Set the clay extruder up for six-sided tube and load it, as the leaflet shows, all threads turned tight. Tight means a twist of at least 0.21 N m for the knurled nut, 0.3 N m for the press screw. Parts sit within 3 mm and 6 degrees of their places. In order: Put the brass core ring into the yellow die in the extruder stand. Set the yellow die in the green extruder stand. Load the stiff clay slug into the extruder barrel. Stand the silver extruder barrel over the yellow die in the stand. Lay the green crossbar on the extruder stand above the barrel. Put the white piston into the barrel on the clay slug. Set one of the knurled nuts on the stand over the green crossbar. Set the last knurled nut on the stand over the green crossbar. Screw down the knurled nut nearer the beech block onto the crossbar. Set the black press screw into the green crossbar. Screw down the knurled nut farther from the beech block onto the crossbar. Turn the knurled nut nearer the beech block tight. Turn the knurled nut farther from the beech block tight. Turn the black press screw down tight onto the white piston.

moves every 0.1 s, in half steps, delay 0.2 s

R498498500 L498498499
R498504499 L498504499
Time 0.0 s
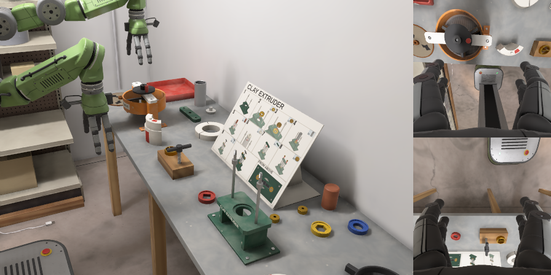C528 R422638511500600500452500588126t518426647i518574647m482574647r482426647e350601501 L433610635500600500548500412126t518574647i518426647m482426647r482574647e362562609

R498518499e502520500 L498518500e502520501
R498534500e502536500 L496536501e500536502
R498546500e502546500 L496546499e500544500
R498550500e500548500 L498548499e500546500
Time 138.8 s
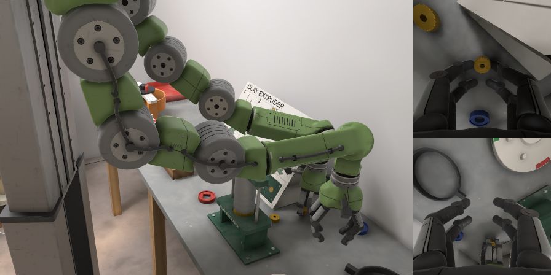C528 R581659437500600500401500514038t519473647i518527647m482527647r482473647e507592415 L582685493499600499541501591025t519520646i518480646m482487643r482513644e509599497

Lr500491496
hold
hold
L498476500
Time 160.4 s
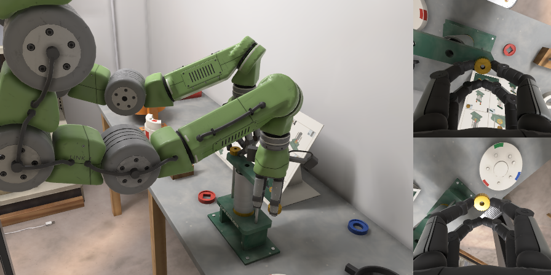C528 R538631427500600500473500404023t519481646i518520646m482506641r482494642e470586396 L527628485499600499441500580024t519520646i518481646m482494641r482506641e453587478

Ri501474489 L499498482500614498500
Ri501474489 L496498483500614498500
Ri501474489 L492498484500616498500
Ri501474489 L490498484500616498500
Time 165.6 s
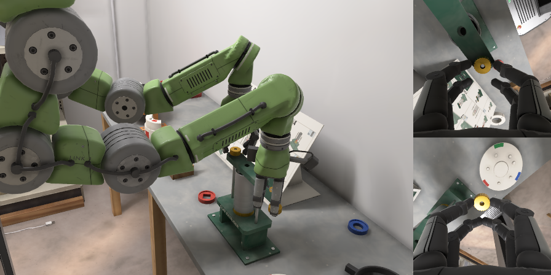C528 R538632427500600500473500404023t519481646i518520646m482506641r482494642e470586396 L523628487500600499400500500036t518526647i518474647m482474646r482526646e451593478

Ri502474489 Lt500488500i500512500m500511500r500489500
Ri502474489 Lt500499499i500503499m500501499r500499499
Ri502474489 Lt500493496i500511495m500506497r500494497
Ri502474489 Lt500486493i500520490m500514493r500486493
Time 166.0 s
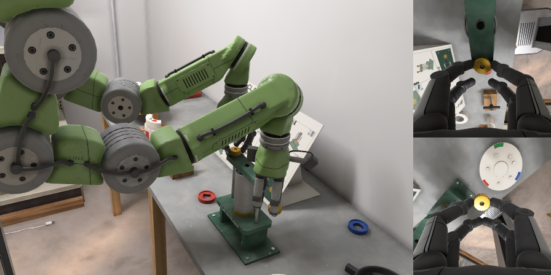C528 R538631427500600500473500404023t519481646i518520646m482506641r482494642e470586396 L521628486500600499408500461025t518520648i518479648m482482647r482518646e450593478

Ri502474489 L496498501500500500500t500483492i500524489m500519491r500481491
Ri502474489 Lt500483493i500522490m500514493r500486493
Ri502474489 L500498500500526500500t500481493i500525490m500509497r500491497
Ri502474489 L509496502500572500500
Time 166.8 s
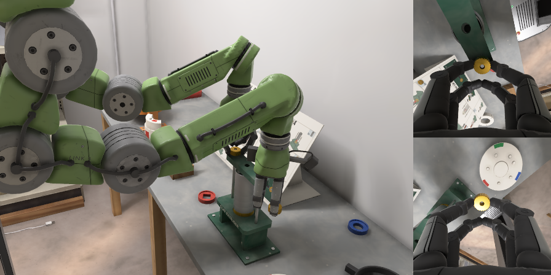C528 R538631427500600500473500404023t519481646i518520646m482506641r482494642e470586396 L523628487499600499400500507023t518519646i518480646m482494642r482506642e451591478

Ri502474489 L511496487500614498500
Ri502475489 L509496485500614498500
Ri502475489 L504498483500614498500
Ri502475489 L501498481500614498500
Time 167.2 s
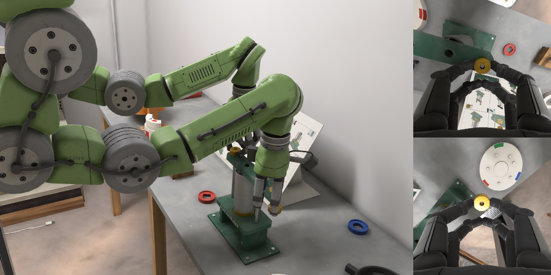C528 R538632427500600500473500404023t518480646i518519646m482506641r482494642e470586396 L527628485500600499441500581023t518520646i518481646m482494642r482506642e453587478

Ri502475489 L497496482500612498500
Ri502475489 L493496481500612498500
Ri501475489 L490498484500614500500
Ri501475489 L486498485500616500500
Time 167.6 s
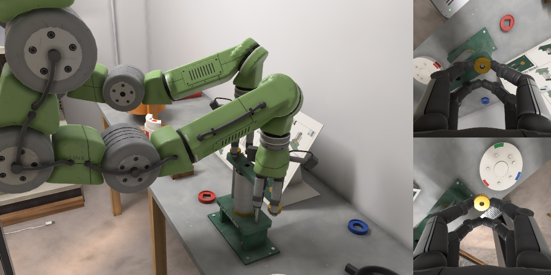C528 R538632427500600500473500404023t518480646i518519646m482506641r482494642e470586396 L527628481500600499523501597023t519520646i518480647m482494642r482506642e452584476

L484496488500614498500
L481496490500614498500
L480498495500614500500
L481498499500614500500
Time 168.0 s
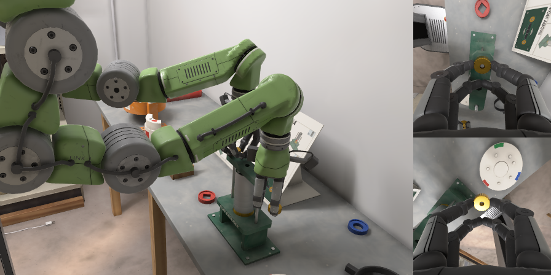C528 R538632427500600500473500404023t518480646i518519646m482506641r482494642e470586396 L525628478500600499589500545023t519519646i518480647m482494642r482506642e449581475

L480496501500614500500
L481496505500614498500
L484498508500614498500
L485496512500614498500
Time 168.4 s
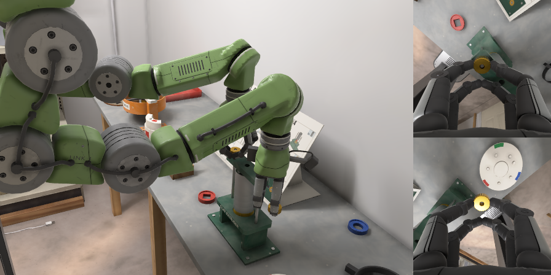C528 R538632427500600500473500404023t518480646i518519646m482506641r482494642e470586396 L521628478500600499592500461023t519519646i518480647m482494642r482506642e445577475

L489496515500614500500
L492498517500614500500e500490506
L496496517500614498500t500491497i500514495m500505498r500496498e501496506
L500496516500614498500t500501500i500501500m500501500r500499500e504496507
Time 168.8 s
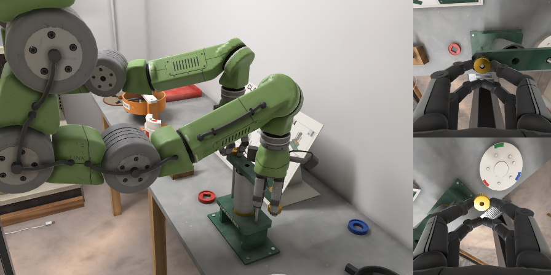C528 R538632427500600500473500404023t518480646i518519646m482506641r482494642e470586395 L519628481500600499530499405023t519519646i518480647m482494642r482506642e442574475

L501496512500590498500i500499500m500499500r500501500e505492505
L500498506500544498500t500501500i500499500m500498500r500502500
Lt500502500i500499500m500498500r500502500
Lt500502500i500498500m500497500r500503500
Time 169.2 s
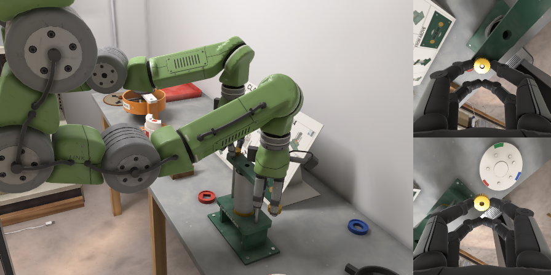C528 R538632427500600500473500404023t518480646i518519646m482506641r482494642e470585395 L519628484500600499453499412027t519521647i518478647m482493642r482507642e443573477

Lt500506499i500494499m500488502r500512502
Lt500504499i500495499m500486503r500514503
Lt500502500i500498500m500487504r500513504
Lm500492503r500509503
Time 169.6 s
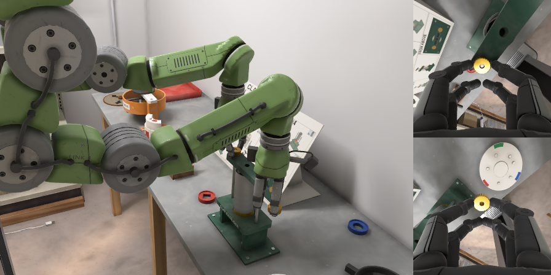C528 R538632427500600500473500404023t518480646i518519646m482506641r482494642e470585395 L519628484500600499449499414032t519524647i518476647m482489643r482511643e443573477

L495498495500474502500i500501500m500495501
Rt501518493i499475490 L493498489500428502500
L494498485500396500500m500498500r500502500
L496498483500386500500
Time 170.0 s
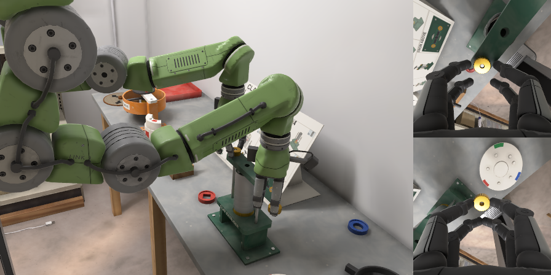C528 R538632427500600500473500404023t518480646i518519646m482506641r482494642e470585396 L519628484500600499456499410036t519526647i518473647m482476646r482524646e443573477

L500498484500386502500
L504498483500386502500
L509498485500386500500
L512500489500386500500
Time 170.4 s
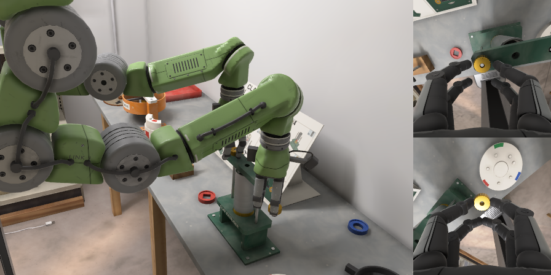C528 R538631427500600500473500404023t519481646i518520647m482506641r482494642e470585396 L519628481500600499535499406036t519526647i518474647m482474646r482526647e443577475

L512498491500386502500
L513498495500386502500
L514498498500386500500
L515500502500386500500
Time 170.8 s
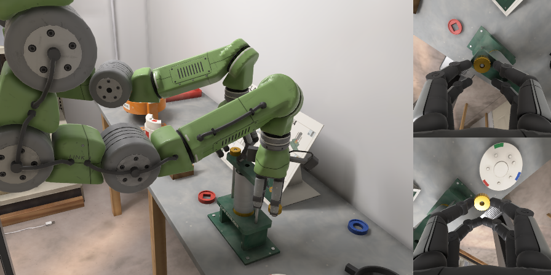C528 R538632427500600500473500404023t519481646i518520647m482506641r482494642e470585396 L522628478499600499594500467036t519526647i518474647m482474646r482526647e446581475

L514500507500386500500
L511498512500386502500
L509498512500386502500
L506498515500386500500
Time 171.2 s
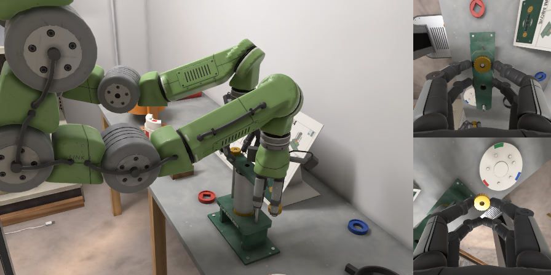C528 R538632427500600500473500404023t519481646i518520647m482506641r482494642e470585395 L525628478500600499586501551036t519526647i518474647m482474646r482526647e451585475

L503498518500386500500
L498498517500386500500
L496498517500386502500
L492500517500386502500
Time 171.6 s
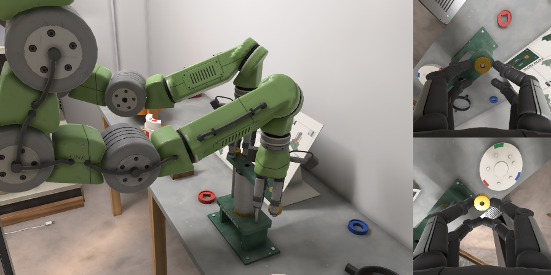C528 R538632427500600500473500404023t519481646i518520647m482506641r482494642e470585395 L527628481500600499517501599036t519526647i518474647m482474646r482526647e454588476

L489498515500386500500
L485500512500386500500
L482498511500386502500
L481498507500386502500
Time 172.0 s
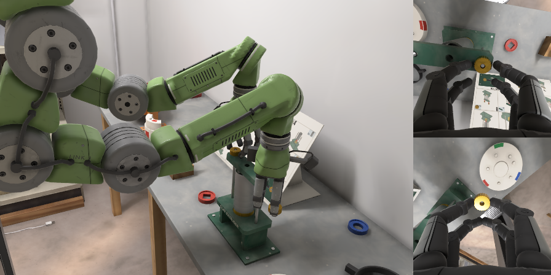C528 R538632427500600500473500404023t519481646i518520647m482506641r482494642e470585395 L527628485500600499436501577036t519526647i518474647m482474646r482526647e454591478

L480498503500386502500
L479500499500386502500
L483498498500412500500t500494500i500506500m500505500r500495500
L491498498500458500500t500489500i500511500m500511500r500489500
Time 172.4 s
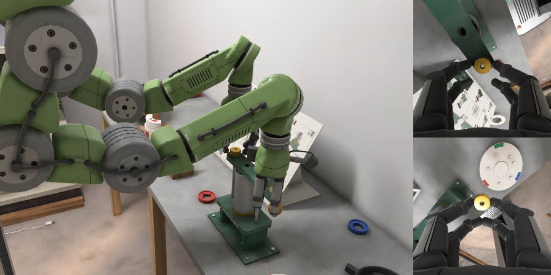C528 R538632427500600500473500404023t519481646i518520647m482506641r482494642e470585395 L523628486500600499400500500036t519526647i518474647m482474646r482526647e452593478

Lt500488500i500512500m500511500r500488500
L498498500t500498499i500504498m500503499r500497499
Lt500492496i500513494m500508496r500492496
Lt500486493i500522490m500515492r500485492
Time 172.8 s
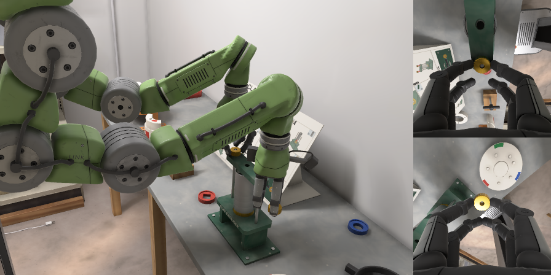C528 R538631427500600500473500404023t519481646i518520647m482506641r482494642e470585396 L521628486500600499408499461026t519520648i518478648m482482647r482518647e450593478

L500498502500526500500t500484493i500524490m500517492r500483492
L507498502500572498500t500481493i500526490m500515494r500485494
L513498503500604498500m500509497
L515496500500614498500
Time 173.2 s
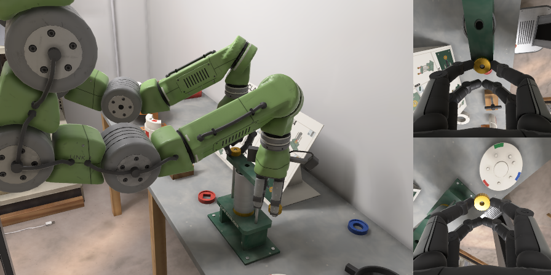C528 R538632427500600500473500404023t519481646i518520647m482506641r482494642e470585396 L522628486499600499405499468024t519519646i518479646m482494641r482506641e450593478

L515496496500614498500m500509496r500491496
L514498492500614498500
L512498489500614498500
L509498485500614498500
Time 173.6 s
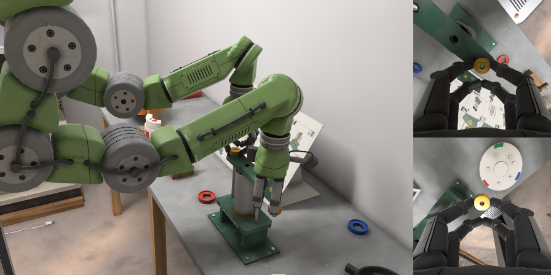C528 R538631427500600500473500404023t519481646i518520647m482506641r482494642e470585395 L525628486499600499412500548024t519519647i518480646m482494642r482506642e452589478

L504498483500614498500
L501498481500614498500
L497498482500614498500
L493496481500614498500
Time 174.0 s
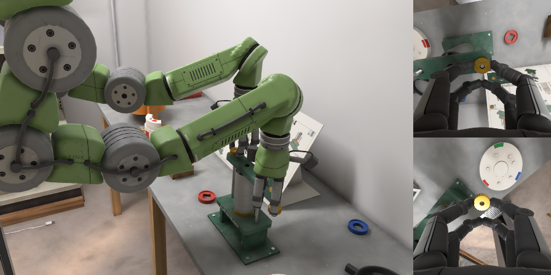C528 R538632427500600500473500404023t519481646i518520647m482506641r482494642e470585396 L527628483499600499480501598024t519519647i518480647m482494642r482506642e453585477

L489496482500614498500
L488498485500614498500
L484498488500614498500
L481496490500614500500
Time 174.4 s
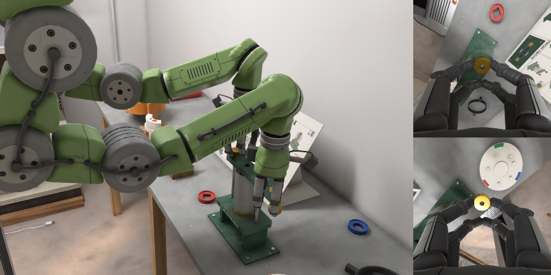C528 R538632427500600500473500404023t519481646i518520647m482506641r482494642e470585396 L526628480500600499562501579024t519519647i518480647m482494642r482506642e451582475

L480498493500614500500
L479498497500614500500
L480496501500614500500
L481498505500614500500
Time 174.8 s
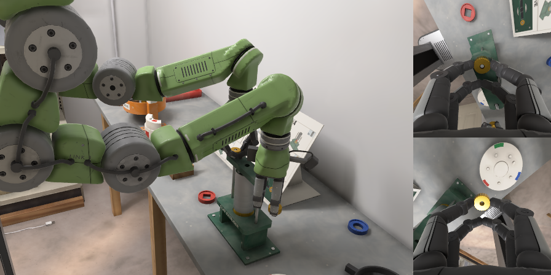C528 R538632427500600500473500404023t519481646i518520647m482506641r482494642e470585396 L523628478500600499600500504024t519519647i518480647m482494642r482506642e447579475

L482498509498614499500
L485498512500614498500
L487498514500614500500
L489496515500614500500e500492506
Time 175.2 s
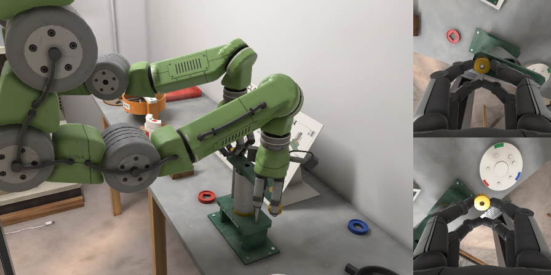C528 R538632427500600500473500404023t519481646i518520647m482506641r482494642e470585395 L520628479500600499567499426024t519519647i518480647m482494642r482506642e443576475

L494496518500616498500t500490497i501514496m500505498r500495498e502498508
L498498517500614498500t500501500i500501500m500501500r500499500
L499498513500588500500i500499500m500499500r500501500
L498498507500542500500t500501500i500499500m500498500r500502500
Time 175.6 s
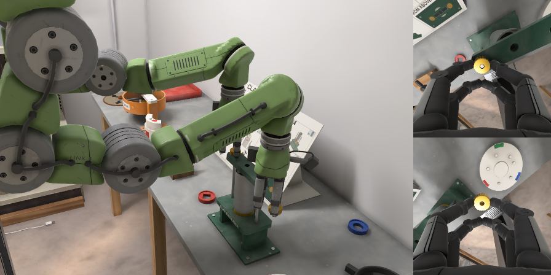C528 R539632427500600500473500404023t519481646i518520647m482506641r482494642e470586395 L519628483500600499487499401024t519519647i518480647m482494642r482506642e442574476

Lt500502500i500499500m500498500r500502500
Lt500502500i500498500m500497500r500503500
Lt500506499i500494499m500488502r500512502
Lt499504499i500495499m500486503r500514503
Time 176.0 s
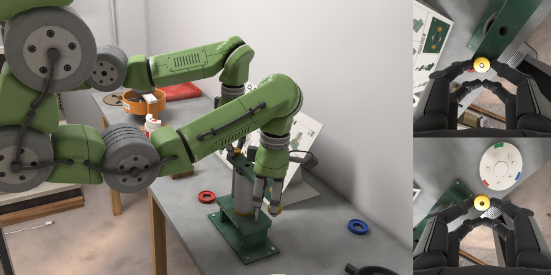C528 R538632427500600500473500404023t519481646i518520647m482506641r482494642e470585395 L519628484500600499449499414029t519522647i518477647m482492642r482508642e443572477

Li500498499m500487503r500513503
Lm500491503r500509503
L497498495500474500500
L495498489500428500500i500501500r500503501
